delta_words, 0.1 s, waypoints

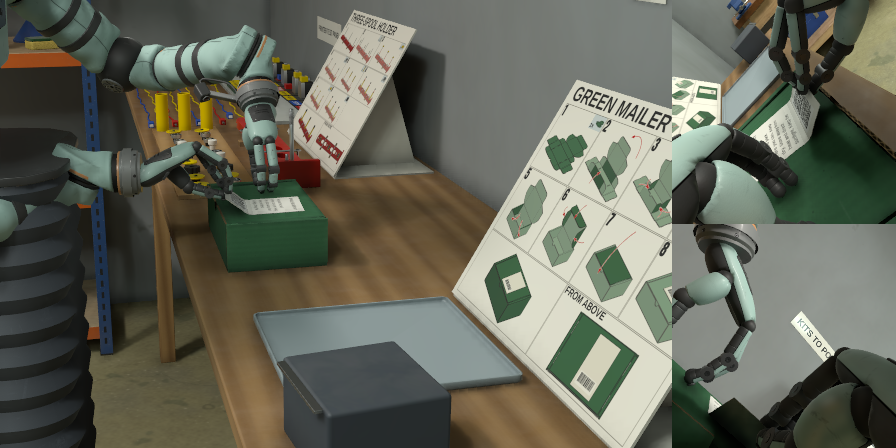R -152 352 1346, 79 60 11, 60 -80 4, 0, tips 13 30 104, 17 40 105, 3 42 104. L -109 368 1442, 1 100 -3, -32 3 95, 30, tips 12 -18 104, 18 -60 106, 4 -61 105. Base. Camera 446, 0 29 96, 100 0 0

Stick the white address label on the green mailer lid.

R right 10 up 15 tipaway 0t500505499i500500499m500500500 L down 4 tipaway 0 close 1t500500500i500500500m500500500 B500500500
